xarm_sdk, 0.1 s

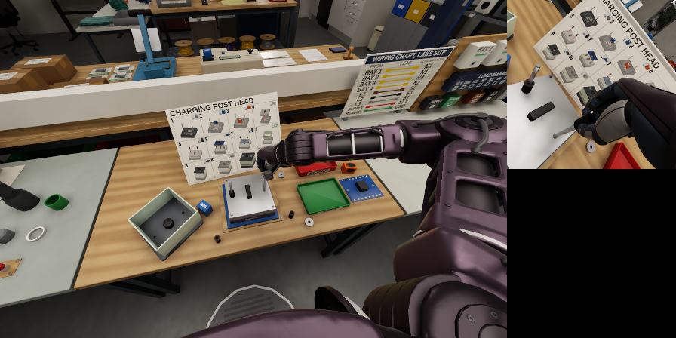R 463 -134 184, 2 0 -100, 94 34 2, 10, tips 14 28 104, 20 51 105, 5 50 105, -9 36 47, -18 35 43. Base. Head -13 52. Camera 125 -19 642, 61 -13 -78, -22 -98 0
arm.set_servo_cartesian([463.2, -134.1, 184.3, 179.1, 0.5, 109.6])
arm.set_gripper_position(105)
arm.move_thumb(13.7, 28.2, 104.2)
arm.move_index(20.0, 51.2, 105.0)
arm.move_middle(4.7, 50.3, 105.2)
arm.move_ring(-8.9, 35.9, 47.0)
arm.move_little(-18.3, 35.2, 42.7)
base.move(0.0, 0.0, 0.0)
head.move(-12.7, 51.5)

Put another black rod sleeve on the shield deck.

arm.set_servo_cartesian([463.0, -133.9, 175.9, 179.1, 0.5, 109.6])
arm.set_gripper_position(0)
arm.move_thumb(13.8, 37.7, 101.2)
arm.move_index(19.2, 46.9, 103.8)
arm.move_middle(4.5, 44.4, 102.3)
arm.move_ring(-9.1, 36.1, 46.7)
arm.move_little(-17.8, 34.4, 43.3)
base.move(0.1, -0.1, 0.0)
